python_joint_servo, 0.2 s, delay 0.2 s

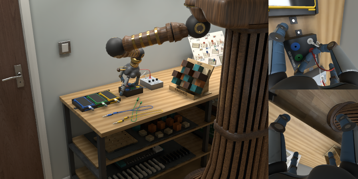R joints 100 83 -89 134 85 -96 -57, 411 -496 283, 0 0 -100, 0 100 0, 195, tips 0 -110 179, 109 0 179, 0 109 179, -109 0 179. L joints 67 76 -114 107 44 -65 -73, 684 413 58, 37 16 -91, 56 75 36, 3, tips 0 10 163, 115 0 177, -2 -13 163, -115 0 177. Torso joints 406. Base. Camera -1331 1165 938, 85 -34 -39, -38 -93 -1
right.servo_j([1.752, 1.442, -1.547, 2.333, 1.492, -1.676, -0.995])
right.gripper.move(0.195)
right.move_thumb(0.000, -0.110, 0.179)
right.move_index(0.109, 0.000, 0.179)
right.move_middle(0.000, 0.109, 0.179)
right.move_ring(-0.109, 0.000, 0.179)
left.servo_j([1.172, 1.331, -1.995, 1.875, 0.760, -1.143, -1.276])
left.gripper.move(0.003)
left.move_thumb(0.000, 0.010, 0.163)
left.move_index(0.115, 0.000, 0.177)
left.move_middle(-0.002, -0.013, 0.163)
left.move_ring(-0.115, 0.000, 0.177)
torso.move(0.406)
base.move(0.000, 0.000, 0.000)

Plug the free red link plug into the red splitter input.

left.servo_j([1.173, 1.327, -1.998, 1.880, 0.755, -1.145, -1.270])
left.gripper.move(0.000)
left.move_thumb(0.000, -0.004, 0.151)
left.move_index(0.116, 0.000, 0.177)
left.move_middle(0.000, 0.010, 0.144)
